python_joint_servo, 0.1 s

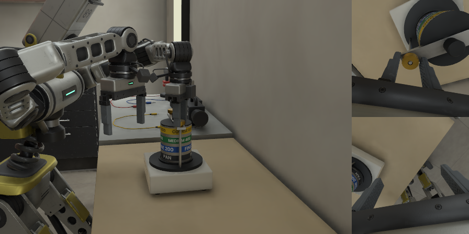R joints 135 58 -106 117 -59 99 -91, 340 -230 1053, 0 0 -100, -50 -86 0, 110. L joints 111 2 -96 68 -69 93 45, 466 -39 1011, 0 -1 -100, 35 94 0, 37. Torso joints 333. Base. Camera 537 -1068 1298, -8 96 -26, 100 8 0
right.servo_j([2.351, 1.006, -1.854, 2.048, -1.033, 1.727, -1.589])
right.gripper.move(0.110)
left.servo_j([1.943, 0.043, -1.671, 1.188, -1.196, 1.629, 0.785])
left.gripper.move(0.037)
torso.move(0.333)
base.move(0.000, 0.000, 0.000)

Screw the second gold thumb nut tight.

left.servo_j([1.971, 0.039, -1.715, 1.189, -1.156, 1.602, 1.282])
